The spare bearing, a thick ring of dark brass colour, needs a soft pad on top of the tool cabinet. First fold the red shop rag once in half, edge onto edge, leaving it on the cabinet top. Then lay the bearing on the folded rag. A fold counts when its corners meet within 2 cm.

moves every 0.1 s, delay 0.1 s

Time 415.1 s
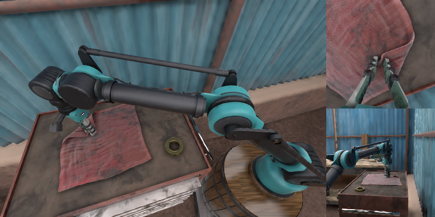C551 R422629323500600500410500544018

R498500501500500500493
R498500501
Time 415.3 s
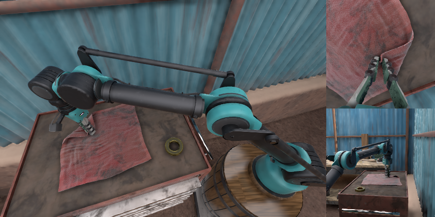C551 R421629323500600500410500544009

hold
R500500500
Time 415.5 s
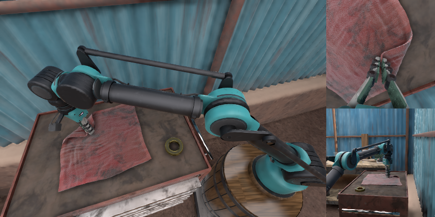C551 R420629324500600500410500544005

hold
hold
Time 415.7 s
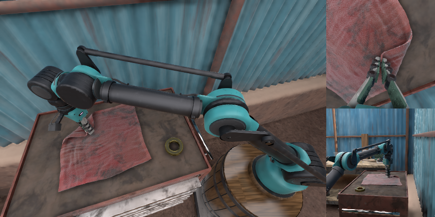C551 R420629324500600500410500544005

hold
hold
R503494500502499504500
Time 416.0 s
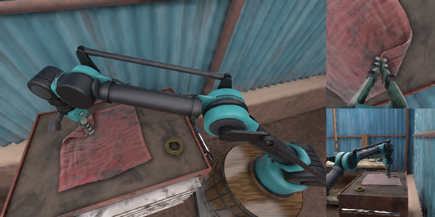C551 R420629324500600500410500544005

R506488499503498508500
R510484499504496511500
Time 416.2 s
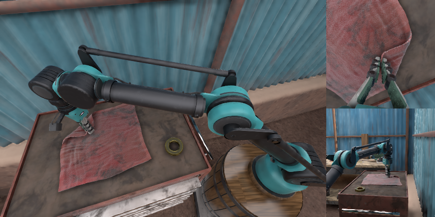C551 R420628324496600502410496543005

R512483499505495513500
R515488499504494514500
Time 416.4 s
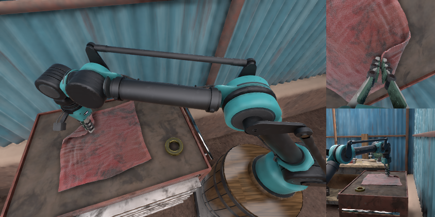C551 R423625324487599505409487540005

R516494499502493514500
R517497499502492513500
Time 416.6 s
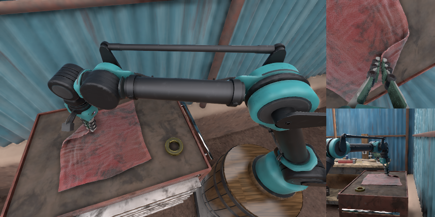C551 R425623324479598506409478536005

R518498498502492513500
R518498498502492513500
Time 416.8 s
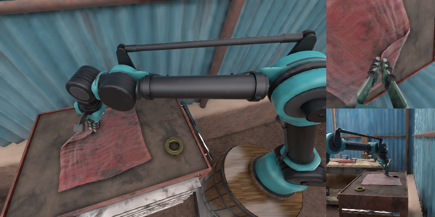C551 R429623323466594506410466529005

R517498499503493513500
R517499499503493513500
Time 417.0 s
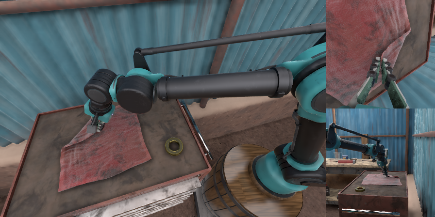C551 R433623323457590505413457523005

R517499499503493513500
R517498499504493514500
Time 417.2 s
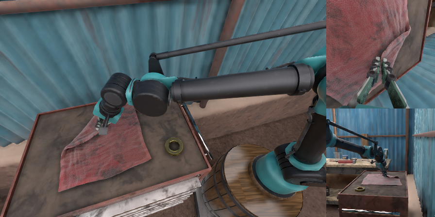C551 R437623323447585505417447517005

R517499499505493513500
R518499501504493511500
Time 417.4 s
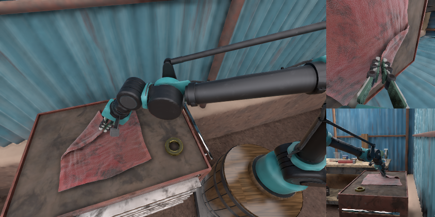C551 R440623323438578504422438511005

R519498504503491509500
R519497510502489505500
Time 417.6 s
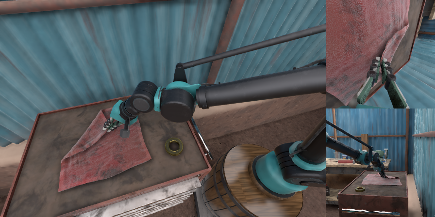C551 R443623323433574503426433506005

R518497514500488502500
R518497516500488500500
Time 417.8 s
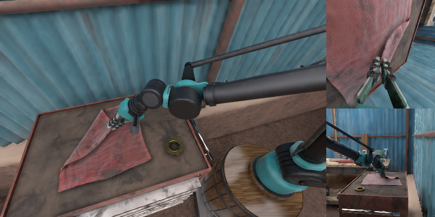C551 R448623326430571497429430497005

R517496516500488500500
R515495518500487500500
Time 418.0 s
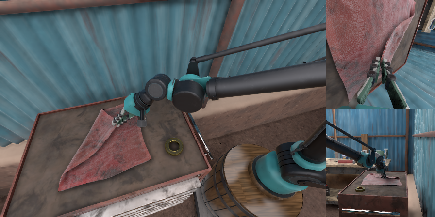C551 R451622329430571492430429492005

R514494520500487499500
R513494520500488500500
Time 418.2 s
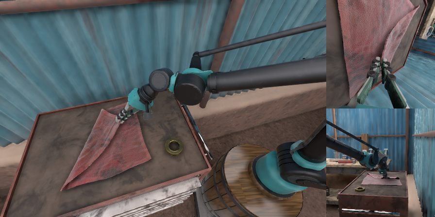C551 R454622333431571485431429485005

R512494520500488500500
R510493521500487500500
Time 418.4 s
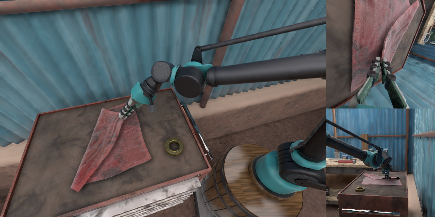C551 R457620337433571479432429479005

R508493522500487500500
R507494523500488500500
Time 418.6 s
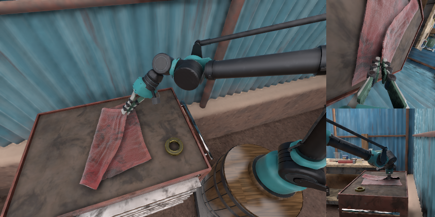C551 R460619343436571470436429471005

R505494523500488500500
R504495523501488500500
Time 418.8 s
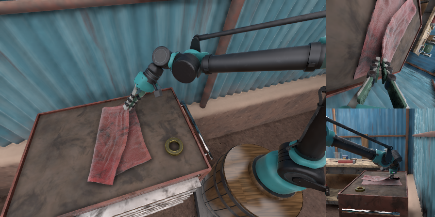C551 R461618349439571464439429465005

R503497523501488500500
R503498524502488500500
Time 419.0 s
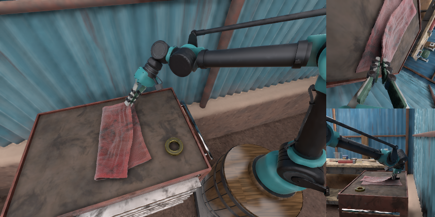C551 R461617354443571459442430459005

R502500524505488501500
R502502523510490502500
